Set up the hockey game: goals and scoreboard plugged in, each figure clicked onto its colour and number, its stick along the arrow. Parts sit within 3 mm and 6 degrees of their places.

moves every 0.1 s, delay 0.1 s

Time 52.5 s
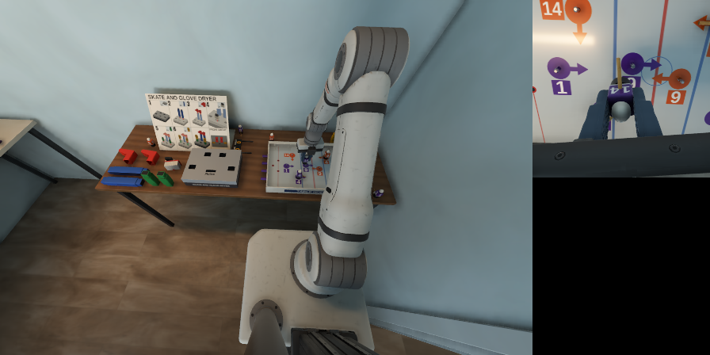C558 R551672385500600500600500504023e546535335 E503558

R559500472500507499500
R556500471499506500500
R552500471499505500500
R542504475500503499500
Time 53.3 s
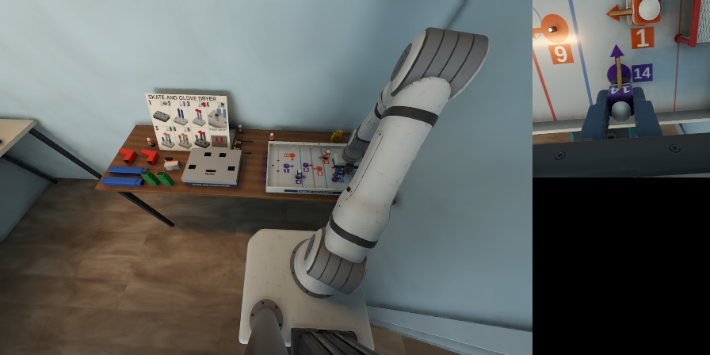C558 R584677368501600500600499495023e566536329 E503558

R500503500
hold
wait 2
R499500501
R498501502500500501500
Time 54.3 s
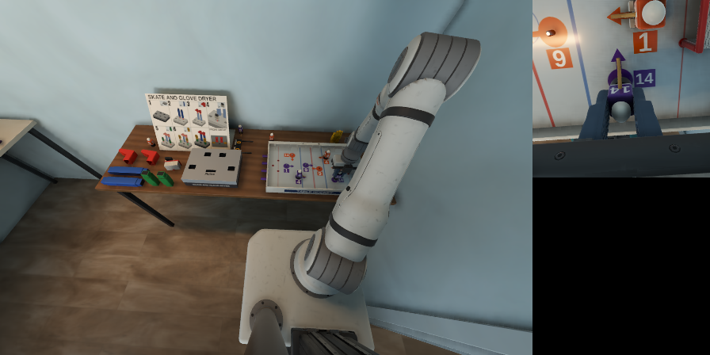C558 R583679369500600500600500495023e566537330 E503558

R500506500
R500505500
R500505500
R500505500
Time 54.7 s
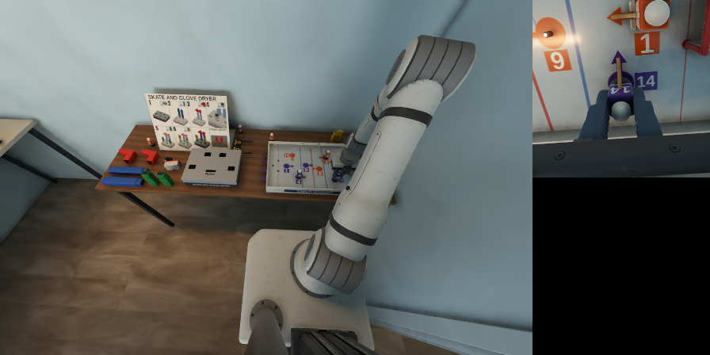C558 R583681369500600500600500495023e567539332 E503558

R500506500
R500506500
R500505500
R500506500
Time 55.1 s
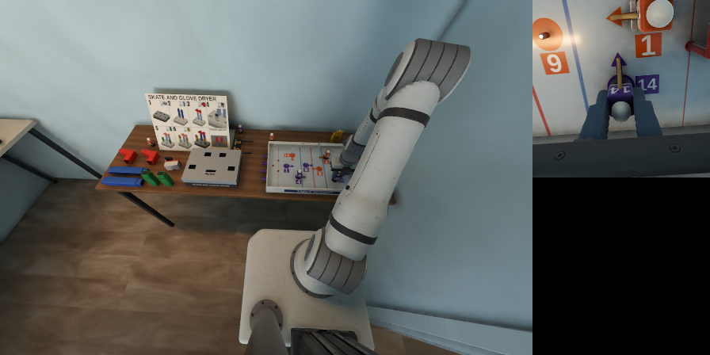C558 R583683369500600500600500495023e568540333 E503558

R500508500
R500500501
R500500500
hold
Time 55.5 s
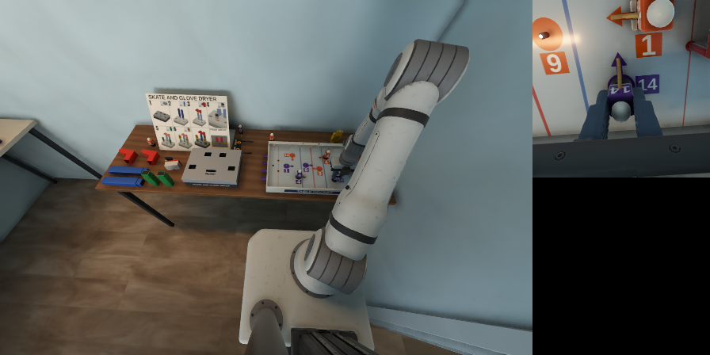C558 R583683369500600500600500495023e567540333 E503558

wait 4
R500499500
hold
hold
R500499500501500500513
hold
hold
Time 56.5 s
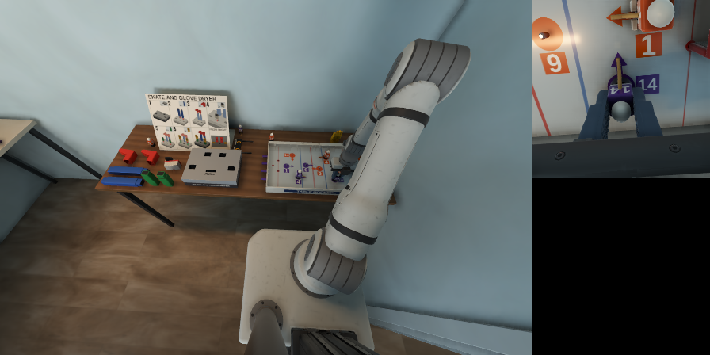C558 R583683369500600500600500495023e567540333 E503558

hold
R500500500500500500500
R500500500
R500495500
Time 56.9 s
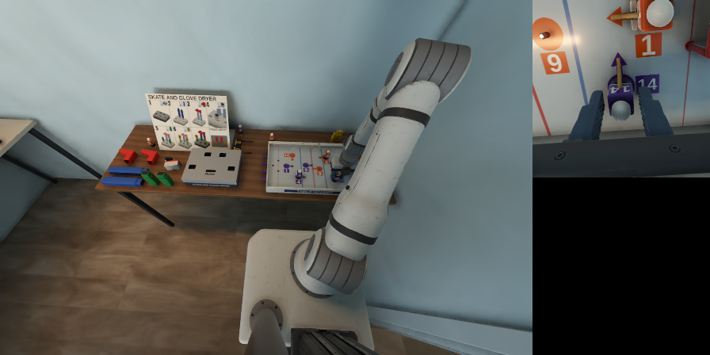C558 R583683369500600500600500495036e567540333 E503558

R500487499
R501479499
R502474499
R510474496500500500508
